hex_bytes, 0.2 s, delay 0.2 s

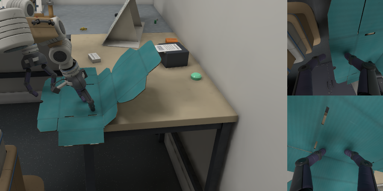R -171 617 949, 28 94 20, -57 0 82, 49, tips 0 -33 146, 0 33 146. L -351 626 1038, 29 92 -27, 96 -26 15, 50, tips 0 34 146, 0 -33 147. Base. Camera 636, 2 52 85, 100 -5 0

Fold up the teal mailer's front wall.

8008008008008008009448008008008008008008018F07DF7BB7D98069C0800800800800800800800800800
